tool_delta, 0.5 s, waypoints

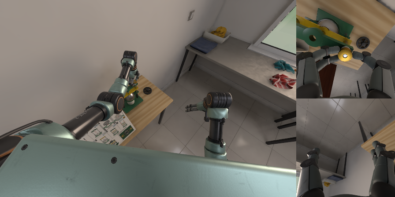R 328 579 276, 14 96 26, -98 11 13, 126, tips 0 -75 146, 12 74 147, -12 74 147. L -108 611 534, 0 100 -1, 43 1 90, 26, tips 0 23 130, 12 -20 131, -12 -20 131. Base. Camera 842, 0 85 53, 100 0 0

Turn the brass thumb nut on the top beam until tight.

R500500500500500500500t500500500i500500500m500500500 L500499500500500554482t500494496i500507497m500507497 B500500500
